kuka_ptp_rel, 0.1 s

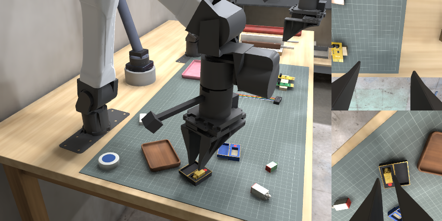R joints -5 11 109 60 90 -74, 354 -367 47, 0 0 -100, -94 35 1, 20. L joints 2 25 74 81 92 -2, 397 297 119, -1 4 -100, 7 100 4, 75. Camera 526 -795 414, -42 77 -49, 88 47 -2

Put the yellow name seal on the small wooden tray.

R: PTP_REL {A1 0.35, A2 0.18, A3 0.95, A4 -1.19, A5 0.08, A6 0.33}
R: GRIP(20.9)
